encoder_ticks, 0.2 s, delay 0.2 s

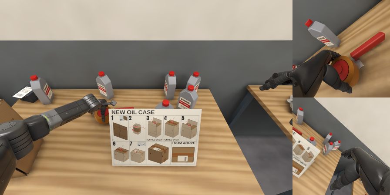R joints 59 106 -33 134 92 -64 34, 330 -360 1221, 14 2 -99, 99 8 15, 96, tips 15 -12 123, 21 104 125, 4 107 126, -12 106 122, -28 103 103. L joints 62 33 -85 61 43 -43 53, 623 258 827, 0 1 -100, -100 -9 0, 96, tips 15 12 123, 21 -107 124, 4 -104 126, -12 -101 122, -28 -98 106. Torso joints 385. Base. Head 0 43. Camera 75 -1 1482, 72 0 -69, 0 -100 0
2719,3258,1676,3578,3095,1324,2433,96,15,-12,123,21,104,125,4,107,126,-12,106,122,-28,103,103,2752,2424,1082,2742,2532,1561,2651,96,15,12,123,21,-107,124,4,-104,126,-12,-101,122,-28,-98,106,385,0,0,2048,2047,2543

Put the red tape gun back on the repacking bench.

2720,3259,1675,3578,3096,1325,2432,96,15,-12,123,21,105,124,4,107,126,-12,106,122,-28,105,102,2726,2413,1088,2718,2495,1596,2679,88,13,-29,125,16,-81,129,6,-83,126,-8,-92,123,-28,-100,105,385,0,0,2048,2046,2543
